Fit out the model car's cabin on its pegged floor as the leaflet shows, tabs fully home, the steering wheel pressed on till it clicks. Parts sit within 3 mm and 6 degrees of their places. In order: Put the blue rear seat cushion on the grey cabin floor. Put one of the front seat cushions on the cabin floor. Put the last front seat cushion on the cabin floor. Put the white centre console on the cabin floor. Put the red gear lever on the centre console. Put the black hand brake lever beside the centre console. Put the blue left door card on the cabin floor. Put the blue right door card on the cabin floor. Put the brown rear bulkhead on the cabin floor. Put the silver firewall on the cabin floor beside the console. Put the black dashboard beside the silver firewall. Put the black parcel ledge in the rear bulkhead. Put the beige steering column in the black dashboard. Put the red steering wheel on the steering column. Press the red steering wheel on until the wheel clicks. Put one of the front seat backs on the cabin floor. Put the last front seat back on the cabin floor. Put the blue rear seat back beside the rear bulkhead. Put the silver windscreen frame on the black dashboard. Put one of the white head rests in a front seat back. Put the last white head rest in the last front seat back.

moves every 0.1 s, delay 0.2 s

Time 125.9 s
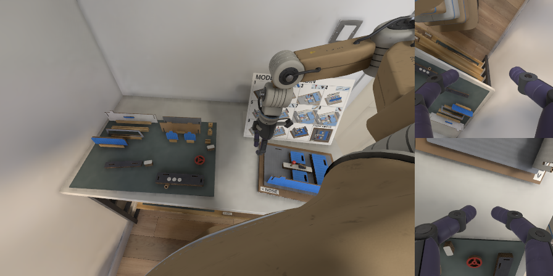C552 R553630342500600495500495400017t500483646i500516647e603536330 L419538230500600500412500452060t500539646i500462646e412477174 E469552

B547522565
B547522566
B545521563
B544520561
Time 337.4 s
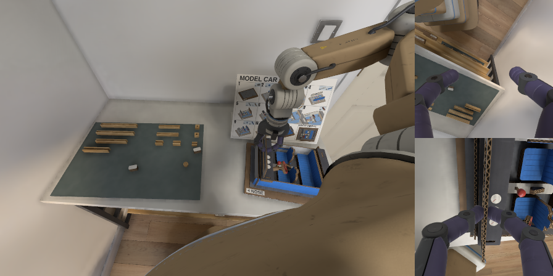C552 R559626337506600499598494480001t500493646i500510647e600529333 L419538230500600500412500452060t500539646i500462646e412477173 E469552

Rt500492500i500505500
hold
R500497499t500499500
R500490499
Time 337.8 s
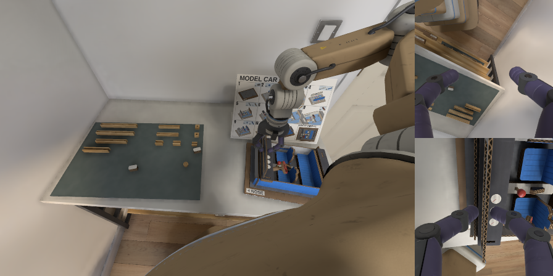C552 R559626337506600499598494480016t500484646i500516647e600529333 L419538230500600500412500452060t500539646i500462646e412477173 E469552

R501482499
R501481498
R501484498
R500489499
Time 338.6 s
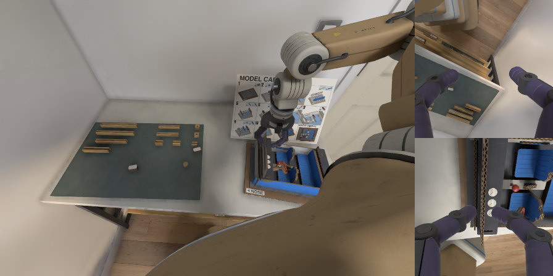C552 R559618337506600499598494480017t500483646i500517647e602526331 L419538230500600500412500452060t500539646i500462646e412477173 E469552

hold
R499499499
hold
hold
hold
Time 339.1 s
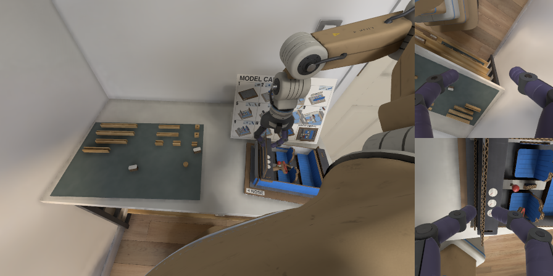C552 R559618337506600499598494480017t500483646i500517647e602526332 L419538230500600500412500452060t500539646i500462646e412477173 E469552

R496488500500499500500t500491500i500509500
R489481502500498500500t500483500i500516500
R472493507500494501500t500485500
R454511513499490501500
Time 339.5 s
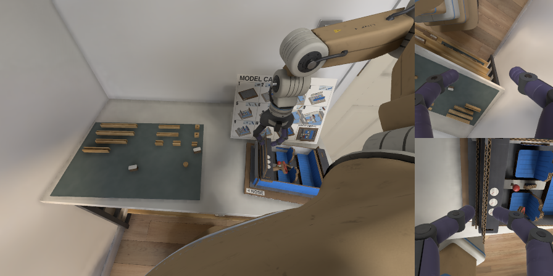C552 R558615338506600499598494481025t500479646i500520647e601525332 L419538230500600500412500452060t500539646i500462646e411477173 E469552

R445522517499489501500e441501523
R443526517500489502500
R444528517501488503500
R446527516501488503500
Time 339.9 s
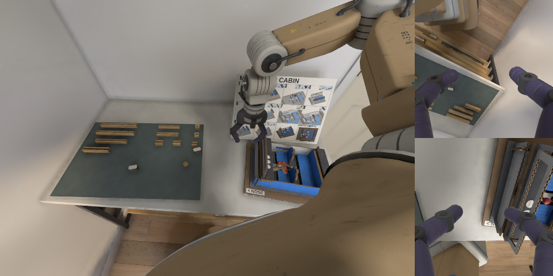C552 R538621344506600498600494495049t500467646i500532647e583523339 L419538230500600500412500452060t500539646i500462646e412477173 E469552

R445527516501488503500
R446527516501489503500
R448527516501489503500
R451526516502490503500
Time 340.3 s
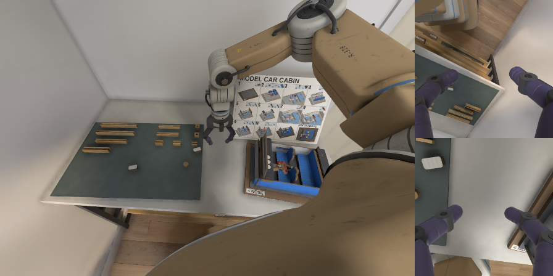C552 R514633352503600498599497513050t500466646i500533647e558531343 L420538230500600500412500452060t500539646i500462646e412477173 E469552

R463526512502492502500
R477526507501495502500
R489522503501497501500
R497516501
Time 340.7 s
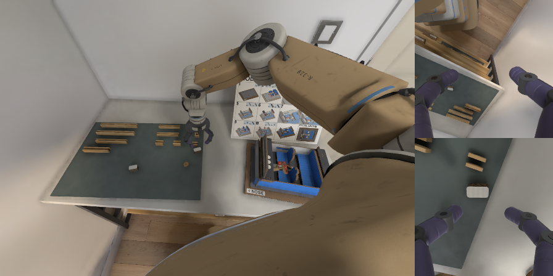C552 R496645358501600499597499526050t500466646i500533647e537542338 L420538230500600500412500452060t500539646i500462646e412477173 E469552

R500508501
R501502500501500501500
hold
hold
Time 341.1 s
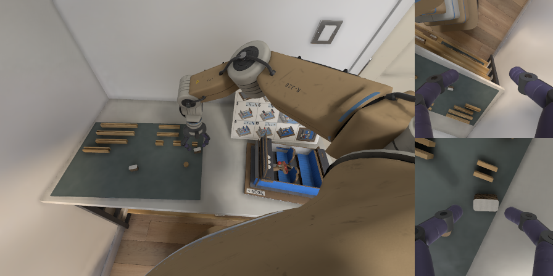C552 R493651359501600499596500527050t500466646i500533647e531548335 L420538230500600500412500452060t500539646i500462646e412477173 E469552

hold
hold
R502499499
R503499500
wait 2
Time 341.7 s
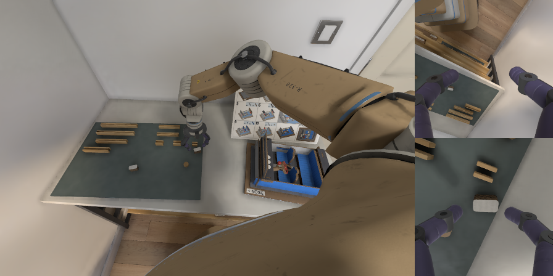C552 R494651359500600500596500527050t500466646i500533647e532548336 L420538230500600500412500452060t500539646i500462646e412477173 E469552

hold
R501506499e499512497
R501514499e497520494
R502515499
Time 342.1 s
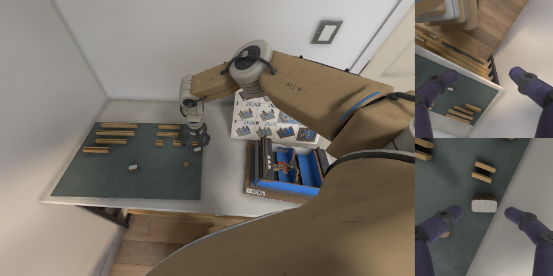C552 R494652359500600500596500527050t500466646i500533647e532548336 L420538230500600500412500452060t500539646i500462646e412477173 E469552

R501511499
R501505499
hold
hold
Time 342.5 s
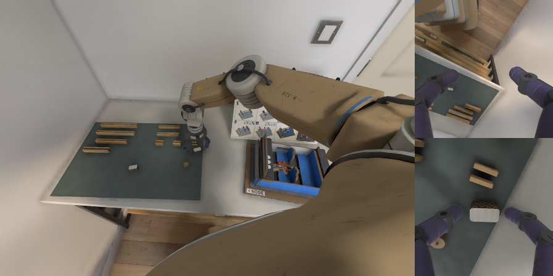C552 R494658359500600500596500527050t500466646i500533647e531555334 L420538230500600500412500452060t500539646i500462646e412477173 E469552

Rt500505500i500494500
hold
Rt500506500
Rt500506500i500494500
Rt500506500i500494500
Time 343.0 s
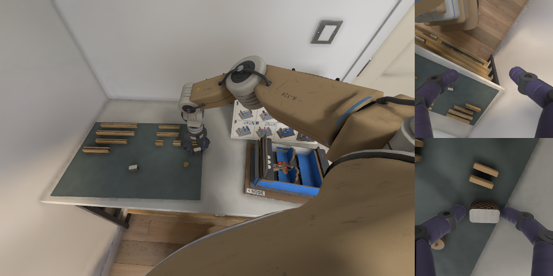C552 R494658359500600500596500527041t500471646i500528647e531555333 L420538230500600500412500452060t500539646i500462646e412477173 E469552

Rt500506500i500494500
Rt500506500i500494500
Rt500503499i500495498
Rt500506497i500489496
Rt500506497
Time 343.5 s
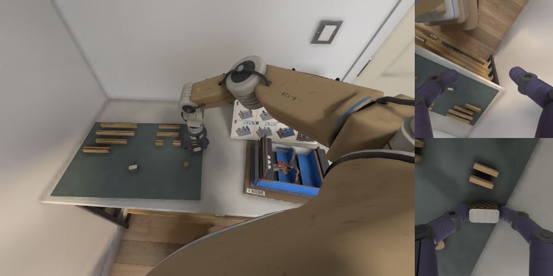C552 R494658359500600500596500527031t500477647i500524648e531555334 L420538230500600500412500452060t500539646i500462646e412477173 E469552

R502497499t500508498i500489497
R501487499t500508498
R501475499
R502462499
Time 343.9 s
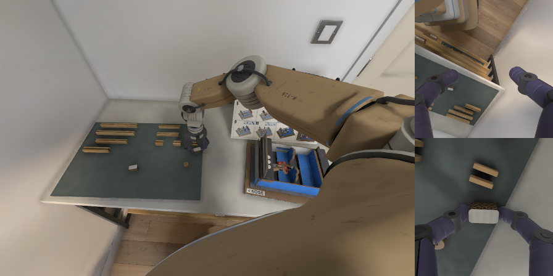C552 R494658359500600500596500527029t500477646i500522647e531555334 L420538230500600500412500452060t500539646i500462646e412477173 E469552

R502452499
R501454498
R501462498
R501473499
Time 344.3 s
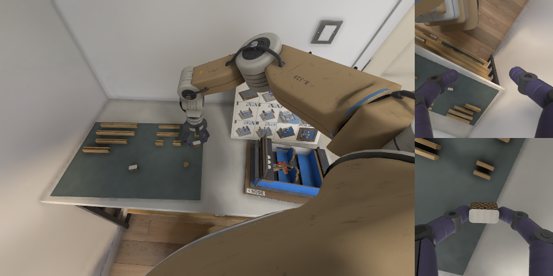C552 R494643359500600501596500527029t500477646i500523647e536544338 L420538230500600500412500452060t500539646i500462646e412477173 E469552

R501481499
R502490499
hold
hold
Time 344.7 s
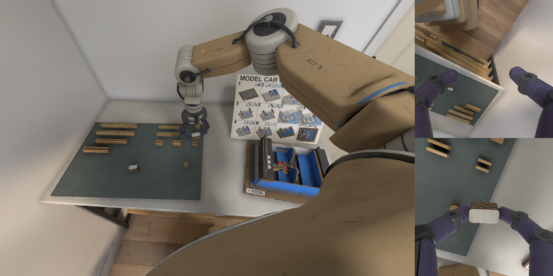C552 R494630359500600500596500527029t500477646i500523647e538536339 L420538230500600500412500452060t500539646i500462646e412477173 E469552

hold
B497498495
B488493481
B477488464
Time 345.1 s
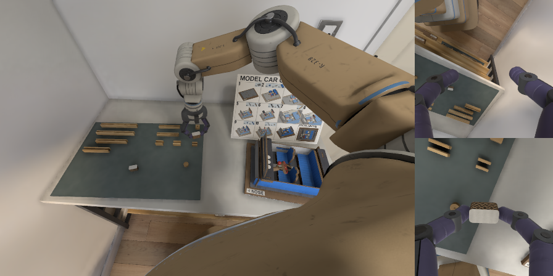C552 R494630359500600500596500527029t500477646i500523647e538535339 L420538230500600500412500452060t500539646i500462646e412477173 E469552

B468484452
B467483450
B471485455
B482490471
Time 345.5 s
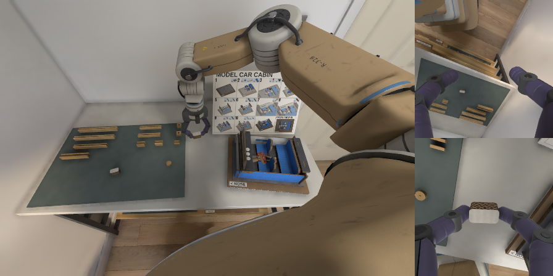C552 R495630359500600500596500527029t500477646i500523647e536535340 L420538229500600500412500452060t500539646i500462646e412477171 E469552

hold
hold
hold
hold
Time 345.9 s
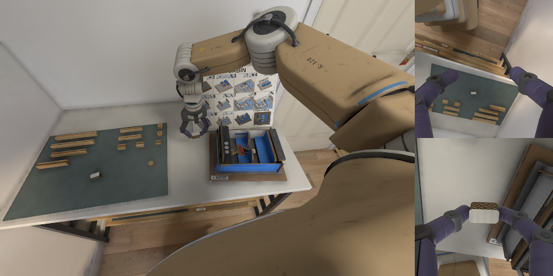C552 R493630359500600500596500527029t500477646i500523647e537535339 L419538230500600500412500452060t500539646i500462646e411477174 E469552

hold
hold
hold
hold
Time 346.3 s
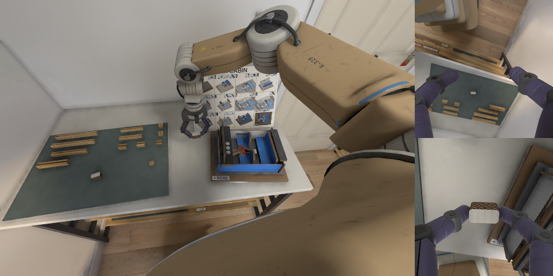C552 R494630359500600500596500527029t500477646i500523647e538535339 L420538230500600500412500452060t500539646i500462646e412478173 E469552

R502487499500501500500
R506475499500504500500
R517468501500515500500
R529468502500526500500
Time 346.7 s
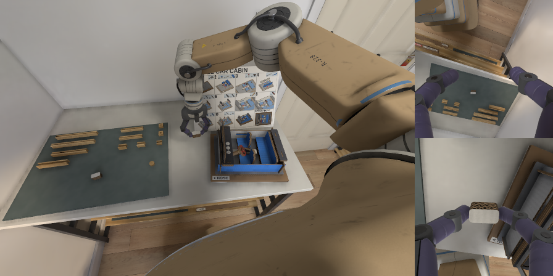C552 R495626359500600500597500526029t500477646i500523647e539534339 L420538230500600500412500452060t500539646i500462646e412477173 E469552

R538480503500533500500e534486506
R542493504500537500500e537492505
R542500504499539500500e536500504
R542503503499539500500e535501502
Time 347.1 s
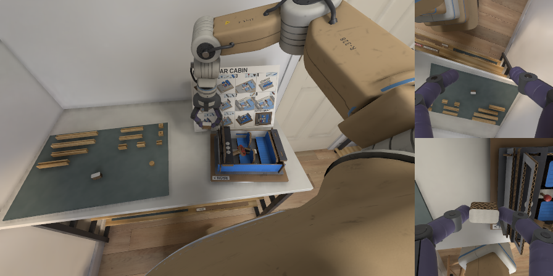C552 R507616360500600501599500485029t500477646i500523647e552526342 L420538230500600500412500452060t500539646i500462646e412477173 E469552

R543504503500539500500e535502500
R543504503500539499500
R543504503500539499500
R542504503500539500500
